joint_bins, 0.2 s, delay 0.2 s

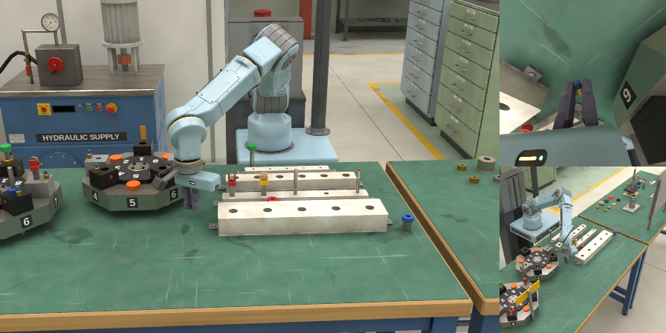R joints -1 53 -45 84 22 70 138, 604 -239 36, 2 0 -100, -50 -87 -1, 11. Torso joints 482. Base. Camera 1800 -152 655, -91 5 -40, 5 100 0

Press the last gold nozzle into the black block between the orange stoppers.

138 101 135 143 134 121 103 0 128 128 128 128
